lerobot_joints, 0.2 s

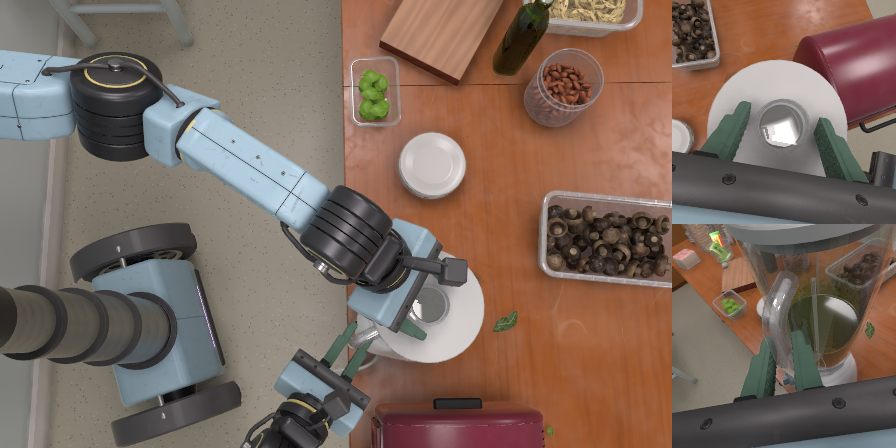R joints 9 34 -13 116 -129 51 -12, 498 -193 297, 71 54 -46, 60 -80 0, 17. L joints 77 -15 -59 47 -128 70 7, 590 -184 401, 39 -43 -81, -74 -67 0, 64. Torso joints 492. Camera 464 -192 1164, 6 18 -98, 95 -32 0
{"right_j1.pos": 8.7, "right_j2.pos": 34.3, "right_j3.pos": -12.8, "right_j4.pos": 116.4, "right_j5.pos": -129.3, "right_j6.pos": 51.3, "right_j7.pos": -12.3, "right_grip.pos": 15, "left_j1.pos": 77.0, "left_j2.pos": -15.2, "left_j3.pos": -59.1, "left_j4.pos": 47.4, "left_j5.pos": -127.6, "left_j6.pos": 69.8, "left_j7.pos": 7.2, "left_grip.pos": 58, "t1.pos": 492.0}

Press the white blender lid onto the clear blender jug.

{"right_j1.pos": 8.8, "right_j2.pos": 34.4, "right_j3.pos": -12.9, "right_j4.pos": 116.2, "right_j5.pos": -129.3, "right_j6.pos": 51.2, "right_j7.pos": -12.6, "right_grip.pos": 11, "left_j1.pos": 76.5, "left_j2.pos": -15.6, "left_j3.pos": -59.4, "left_j4.pos": 46.3, "left_j5.pos": -127.6, "left_j6.pos": 68.9, "left_j7.pos": 6.6, "left_grip.pos": 58, "t1.pos": 491.9}
